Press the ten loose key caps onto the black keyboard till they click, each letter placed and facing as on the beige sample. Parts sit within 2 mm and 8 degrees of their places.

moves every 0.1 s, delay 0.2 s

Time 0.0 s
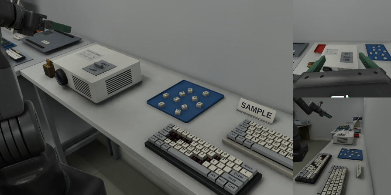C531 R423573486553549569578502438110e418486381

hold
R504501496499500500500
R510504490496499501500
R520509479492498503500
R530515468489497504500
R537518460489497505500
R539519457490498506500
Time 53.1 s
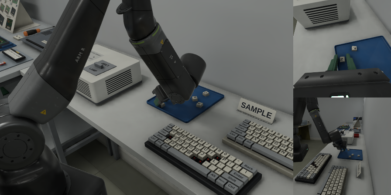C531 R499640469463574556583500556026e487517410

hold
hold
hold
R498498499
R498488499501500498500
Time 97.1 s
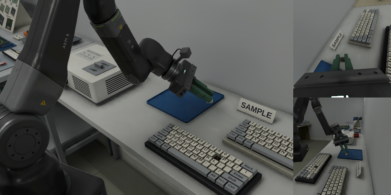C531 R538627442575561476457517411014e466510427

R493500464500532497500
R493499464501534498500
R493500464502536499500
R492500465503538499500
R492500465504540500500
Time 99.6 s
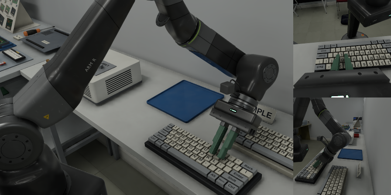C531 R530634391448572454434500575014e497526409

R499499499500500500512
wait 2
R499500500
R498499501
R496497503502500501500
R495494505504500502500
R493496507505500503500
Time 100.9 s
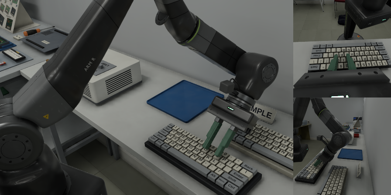C531 R528634394444572459434491575026e497526409

R499505500
R499506500
R498507500
R498508500
hold
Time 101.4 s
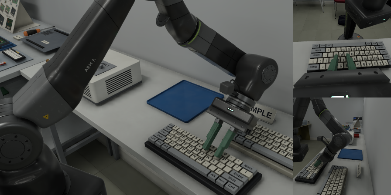C531 R528635394444571459434491575026e497526410

hold
R498478500504500495540
R499451499505500490540
R503447496503502490540
R509464494500504495540
R517483492496505500540
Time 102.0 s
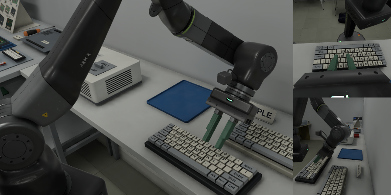C531 R528622394450578462434495575026e487514405

R520494491494506503529
R516499493495505503500
R509500495497503502500
R503499497498502501500
hold
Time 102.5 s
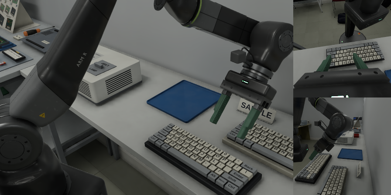C531 R537615390446575461441499581070e493519403

hold
hold
hold
hold
hold
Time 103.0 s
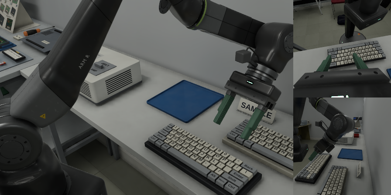C531 R538615390445574461442500581070e493520403

hold
hold
hold
hold
hold
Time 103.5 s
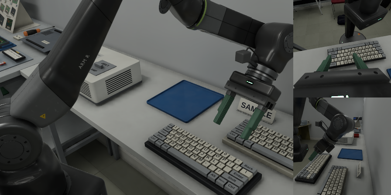C531 R538615390445574461442500581070e493520403

done
